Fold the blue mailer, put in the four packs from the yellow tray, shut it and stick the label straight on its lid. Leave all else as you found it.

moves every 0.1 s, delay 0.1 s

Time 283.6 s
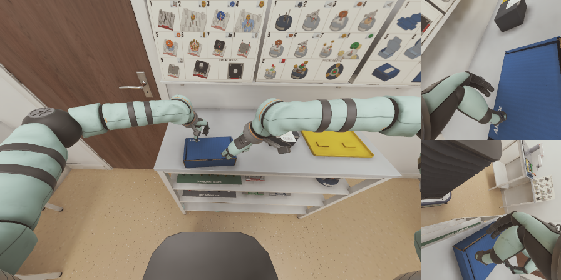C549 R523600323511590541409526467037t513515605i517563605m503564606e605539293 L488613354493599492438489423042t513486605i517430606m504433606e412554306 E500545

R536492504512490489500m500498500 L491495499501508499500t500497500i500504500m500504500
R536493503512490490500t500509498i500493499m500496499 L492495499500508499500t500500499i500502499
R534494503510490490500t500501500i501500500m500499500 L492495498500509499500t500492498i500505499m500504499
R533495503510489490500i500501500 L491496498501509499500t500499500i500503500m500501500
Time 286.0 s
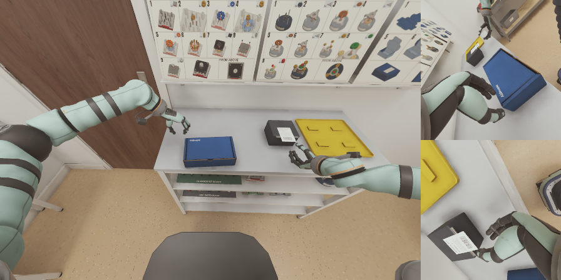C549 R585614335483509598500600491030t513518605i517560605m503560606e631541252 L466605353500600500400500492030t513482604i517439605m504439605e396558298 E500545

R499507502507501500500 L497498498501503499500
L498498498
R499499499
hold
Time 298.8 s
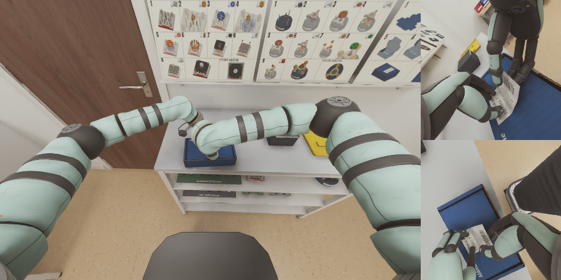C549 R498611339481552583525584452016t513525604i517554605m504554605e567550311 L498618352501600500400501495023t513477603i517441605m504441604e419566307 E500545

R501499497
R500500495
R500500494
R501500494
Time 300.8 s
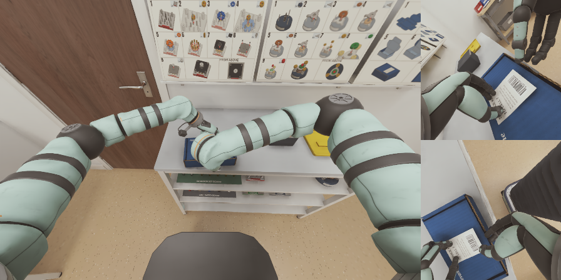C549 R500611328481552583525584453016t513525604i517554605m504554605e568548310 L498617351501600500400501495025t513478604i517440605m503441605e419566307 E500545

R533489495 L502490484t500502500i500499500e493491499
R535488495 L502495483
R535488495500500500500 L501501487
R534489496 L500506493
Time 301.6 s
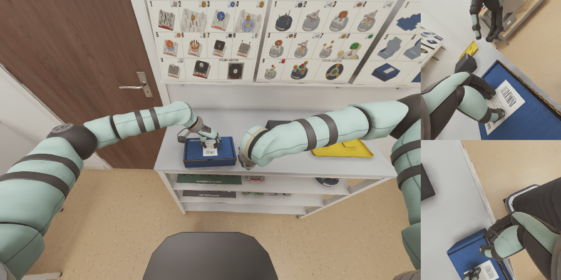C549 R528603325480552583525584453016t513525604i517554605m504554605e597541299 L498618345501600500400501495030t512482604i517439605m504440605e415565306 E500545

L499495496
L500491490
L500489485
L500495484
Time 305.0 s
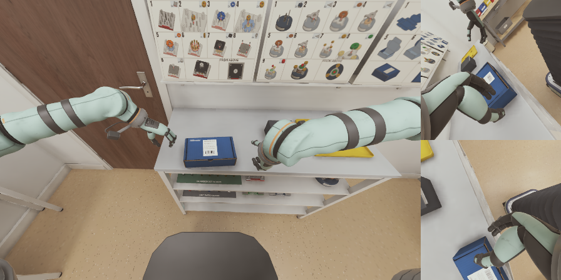C549 R537594320481552583525584452050t513508604i517571605m504570605e606534292 L456600332500600500400500495030t513482604i517439605m504439605e381550284 E500545

R500499498
hold
hold
hold
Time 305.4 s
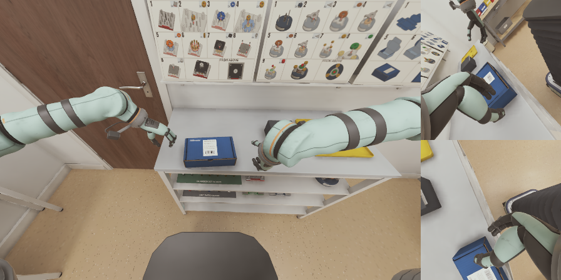C549 R537594320481552583525584452050t513508604i517571605m504570605e606534292 L456600332500600500400500495030t513482604i517439605m504439605e381550284 E500545

hold
hold
hold
hold
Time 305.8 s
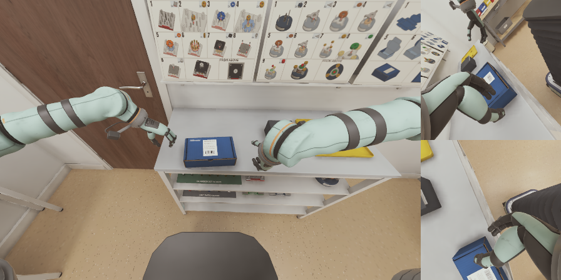C549 R537594320481552583525584452050t513508604i517571605m504570605e606534292 L456600332500600500400500495030t513482604i517439605m504439605e381550284 E500545

hold
hold
hold
hold
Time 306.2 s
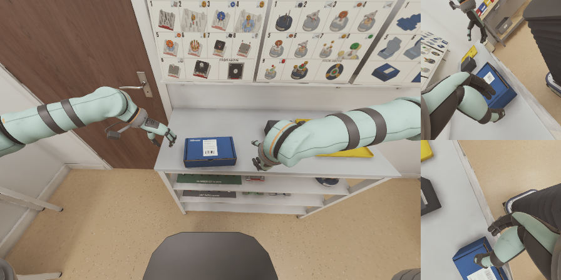C549 R537594320481552583525584452050t513508604i517571605m504570605e606534292 L456600332500600500400500495030t513482604i517439605m504439605e381550284 E500545

done
